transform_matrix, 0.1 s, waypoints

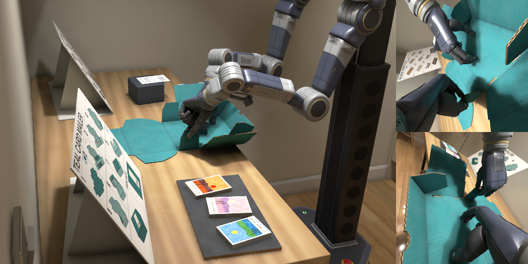R 489 51 857, 1 0 -100, 65 76 1, 73, tips 15 3 124, 23 91 125, 6 90 125, -10 40 66, -21 39 59. L 594 176 899, 49 16 -86, -9 99 14, 0, tips 15 -39 125, 16 -56 126, 6 -44 74, -10 -40 66, -21 -39 60. Base. Camera 970 1481 1544, -27 -86 -43, -96 28 3
right matrix: -0.756 0.654 0.014 0.489 0.654 0.756 0.005 0.051 -0.007 0.012 -1.000 0.857; gripper: 0.073; thumb: 0.015 0.003 0.124; index: 0.023 0.091 0.125; middle: 0.006 0.090 0.125; ring: -0.010 0.040 0.066; little: -0.021 0.039 0.059
left matrix: -0.868 -0.094 0.488 0.594 -0.015 0.986 0.164 0.176 -0.497 0.136 -0.857 0.899; gripper: 0.000; thumb: 0.015 -0.039 0.125; index: 0.016 -0.056 0.126; middle: 0.006 -0.044 0.074; ring: -0.010 -0.040 0.066; little: -0.021 -0.039 0.060
base: 0.000 0.000 0.000

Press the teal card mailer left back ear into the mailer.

right matrix: -0.767 0.642 0.000 0.488 0.642 0.767 0.001 0.050 0.001 0.001 -1.000 0.842; gripper: 0.071; thumb: 0.015 0.010 0.125; index: 0.024 0.091 0.125; middle: 0.006 0.099 0.126; ring: -0.010 0.041 0.065
left matrix: -0.869 -0.094 0.487 0.591 -0.015 0.986 0.164 0.176 -0.495 0.135 -0.858 0.900; thumb: 0.018 -0.064 0.113; index: 0.021 -0.032 0.114; middle: 0.006 -0.044 0.071; ring: -0.010 -0.040 0.063; little: -0.021 -0.039 0.057
base: 0.000 0.000 0.001
